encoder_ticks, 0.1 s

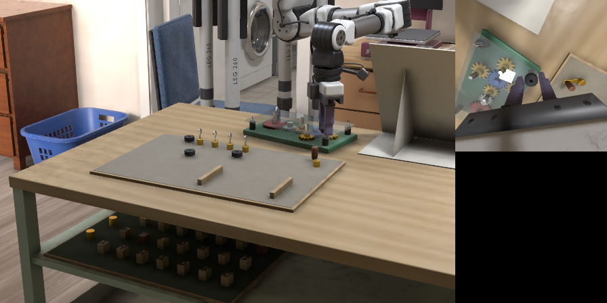R joints -28 100 91 90 -99 -89 -142, 771 -161 62, 0 1 -100, 98 -17 0, 31. Torso joints 608. Base. Camera 2339 -992 604, -89 33 -32, 35 94 -1
1725,3182,3086,3075,918,1036,437,31,608,0,0,2048

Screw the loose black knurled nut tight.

1724,3183,3087,3074,915,1038,288,0,607,0,0,2048
